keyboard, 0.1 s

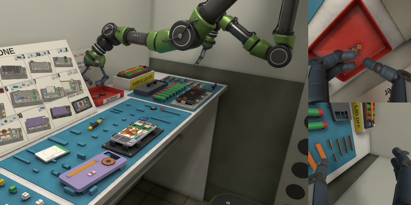R 196 247 1435, -65 64 40, -55 -76 33, 126, tips 0 -75 146, 12 74 147, -12 74 147. L -242 364 1149, -5 100 -1, -97 -5 -22, 11, tips 0 15 129, 12 -14 131, -12 -13 130. Base. Camera 425, 2 35 94, 100 -6 0

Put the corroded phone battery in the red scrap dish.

L> z4 thumb 0 5 4 index 0 -3 3 middle 0 -4 3
